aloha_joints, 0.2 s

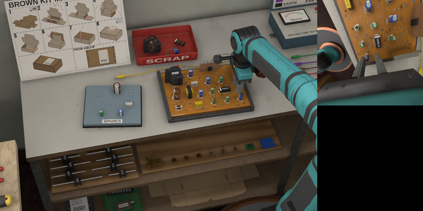R joints -10 -14 122 0 72 99, 496 77 878, 0 0 -100, 100 2 0, 28. Camera -687 559 2287, 62 -10 -77, -16 -99 1
[-0.174, -0.237, 2.122, 0.003, 1.254, 1.722, 0.25]

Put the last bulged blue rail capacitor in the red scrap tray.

[-0.150, -0.261, 2.147, 0.000, 1.257, 1.699, 0.25]
